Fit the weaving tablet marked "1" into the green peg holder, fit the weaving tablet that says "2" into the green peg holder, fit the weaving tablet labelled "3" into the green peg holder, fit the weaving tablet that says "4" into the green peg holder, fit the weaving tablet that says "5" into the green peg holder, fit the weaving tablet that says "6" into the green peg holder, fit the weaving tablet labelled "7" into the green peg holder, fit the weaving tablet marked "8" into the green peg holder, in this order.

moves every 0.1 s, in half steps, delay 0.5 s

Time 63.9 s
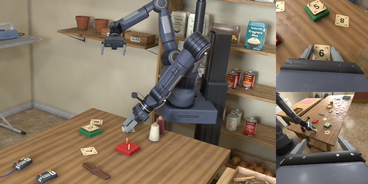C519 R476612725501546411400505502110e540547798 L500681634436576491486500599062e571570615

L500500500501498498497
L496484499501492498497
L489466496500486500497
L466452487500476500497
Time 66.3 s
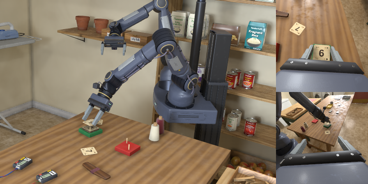C519 R476612725501546411400505502110e541547799 L458668617456576453426500568059e537570625

L501510503
L502510501500500500497
L502512501500500500497
L502516501499500502511
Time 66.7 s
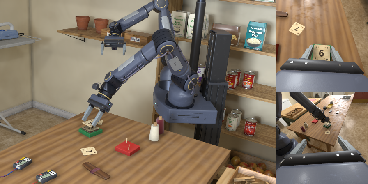C519 R476612725501546411400505502110e541547799 L457669617456577453427500568059e537571625

L501512503
L502504501500500500500
hold
hold
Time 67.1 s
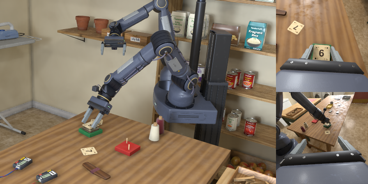C519 R476612725501546411400505502110e541547799 L457672616457577453427500568059e535572624

hold
hold
hold
L501480503500504500500
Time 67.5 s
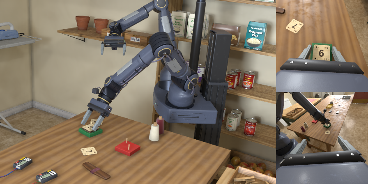C519 R476612725501546411400505502110e541547799 L457675616456577453427500568070e534574624

L501460498499508502500
L504440484499512502500
L506434466499516502500
L509450442499518504500
L513476421499520504500
L512498412497520501500
L513510415497518501500
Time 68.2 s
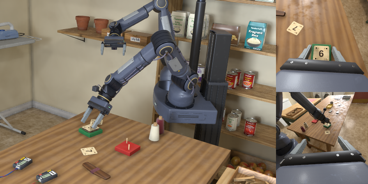C519 R476612725501546411400505502110e541547799 L457670616454576454429500570070e537571625

L512518417499518504500
L513524420499518504500e509526469
L512530430499516504500
L508534445499514502500e505538464
